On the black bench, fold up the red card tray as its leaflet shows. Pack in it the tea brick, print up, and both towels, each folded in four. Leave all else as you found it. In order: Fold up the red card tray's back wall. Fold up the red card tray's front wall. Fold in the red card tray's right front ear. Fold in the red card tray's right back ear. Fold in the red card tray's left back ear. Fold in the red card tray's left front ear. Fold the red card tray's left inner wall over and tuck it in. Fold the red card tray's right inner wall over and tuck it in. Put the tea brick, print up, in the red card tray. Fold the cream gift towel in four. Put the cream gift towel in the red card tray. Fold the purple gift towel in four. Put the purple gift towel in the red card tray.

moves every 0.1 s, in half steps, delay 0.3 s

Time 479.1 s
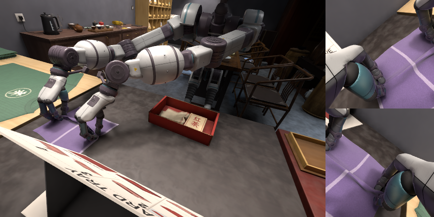C534 R399605380500600500469500405005t521543653i530567655m506570655e447563510 L445606358500600500556500583001t521456653i530435655m506434655e562535429

Rt500502499m500494500 L500510498t501493498i500503499m500502499
Rt501509498i499494498m500497499 Lt502484494i499510496m500505497
Rt502519494i499488496m500494497 Lt502476491i499516494m501508496
R498512500t503528490i499483493m500493495 Lt503474490i499517493m501509496
Rt503530489i498481492m501491495
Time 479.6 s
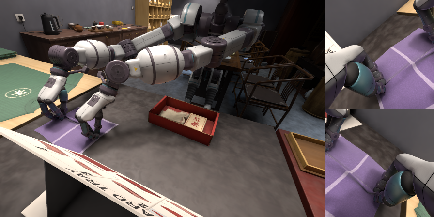C534 R399605380500600500469500405000t521544655i530564655m506564656e447563510 L445606358500600500556500583000t521452654i530438655m506438655e563535429

R498510500
R498510500i494483493
Ri492486494 L500510498
hold
R496510500i497483493
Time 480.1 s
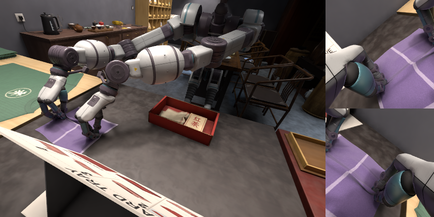C534 R399605380500600500469500405000t521547654i536560654m506564655e447563510 L445606358500600500556500583000t522449653i533440654m506441654e563535429

hold
hold
R498512500i492489495
hold
Ri494487494 L500512498
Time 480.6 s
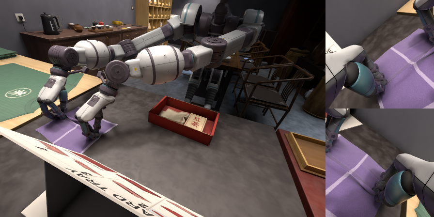C534 R399605380500600500469500405000t520547654i536558653m506565655e447563510 L445606358500600500556500583000t522449653i533440654m506441654e562535429

Ri498484493
R494510502
L500510496
hold
R494512502
hold
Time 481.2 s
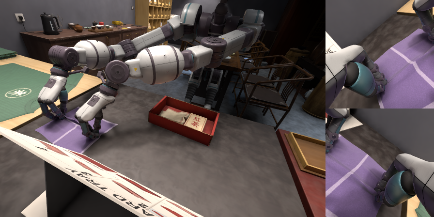C534 R400605380500600500469500405000t518547654i529562654m506565655e447563509 L445606358500600500556500583000t522449653i533440654m506441654e562535429

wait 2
R496506502 L500506498
R496502500 L500500496
R498492500 L500490496
R500480500 L500480496
R500468500502498500500 L500472498
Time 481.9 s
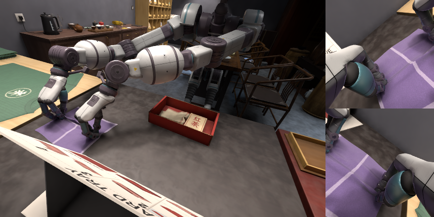C534 R400605380500600500469500405000t517547654i528562655m506565655e447563510 L444606358500600500556500583000t522449653i533440654m506442654e562535429

R502462500 L500464500t503478491
R502456500 L500456500
R500450500 L500450500
R500444498 L500446500
R500442498 L500444502t500501500i496496500m500491502
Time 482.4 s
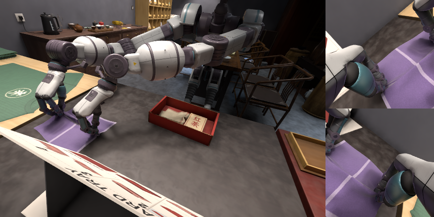C534 R400598380500600501470501405000t517547654i528562654m506565655e446560509 L444598357500600500556500583000t521448653i534440654m506444653e564531427

R500444500 L500444502
R500448502 L500448502
R502450504 L502448502t502486495i499510496m500502499
R504452506 L504452504t502490497i500507498m500503499e513468487
R506466508500500500500 L506466508t501498500i500502500m500501500
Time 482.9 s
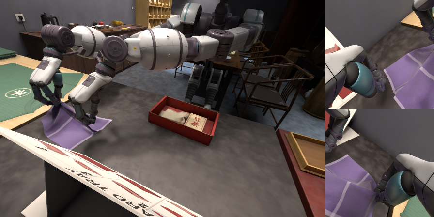C534 R400584380500600501470501405000t517547654i528562654m506565655e445555507 L444585358500600500556500583000t520450653i530435655m506436654e565524424

R507482512498500500500 L507480514498500500500t501499500
R511502523496500502500 L513500525498500502500t501500500i500501500m500499500
R516514533496500502500e485518553 L517512531496500504500i500501499
R518520537496500502500e485520559 L518520535496500504500
R516520533494500500500e489518556 L516522535496500504500
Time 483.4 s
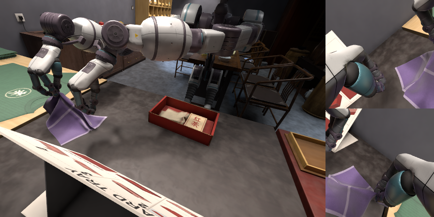C534 R402577383499600499470499405000t517547654i528562654m506565655e443554511 L446578361499600498555502583000t520449653i530435655m506436654e571520419

R515522531494500500500 L517524531496500502500t501498499i500502499m500501500
R513524529494500502500 L515524527496500502500
R515528527494500502500 L515528527496500504500t501498499
R513528527492500502500 L515528527496500504500
R515528527492500500500 L515528529496500504500
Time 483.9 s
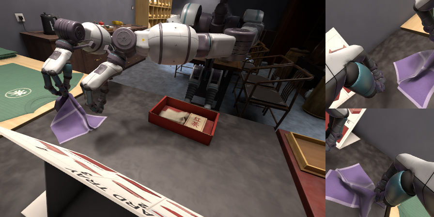C534 R405582390497600494470494405000t517547654i528562654m506566655e440559525 L450582368496600494555507583000t520449653i531436654m506437654e581522412

R513528529492500502500 L513526527496500504500
R513528527494500502500 L513528527494500504500
R513528527494500502500 L515530527494500504500e521508489
R513526525492498502500 L515530527494500504500
R515528527492498502500 L513526525494500504500
